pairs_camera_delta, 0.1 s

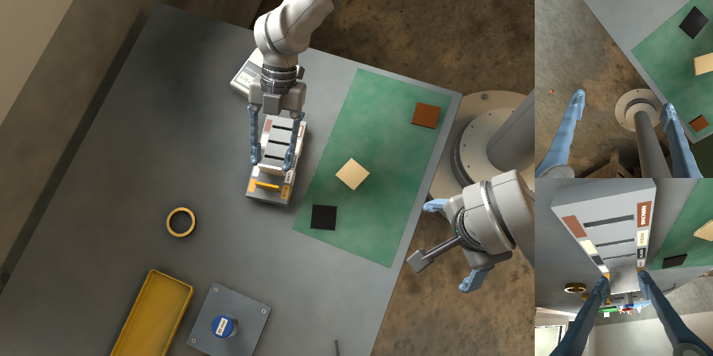R 9 -38 948, -7 85 52, 96 19 -19, 48. L 302 108 774, 14 28 95, -31 -90 31, 124. Camera 962, -14 -28 -95

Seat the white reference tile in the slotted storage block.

R: position x=+0 y=+1 z=+3 grip=-6
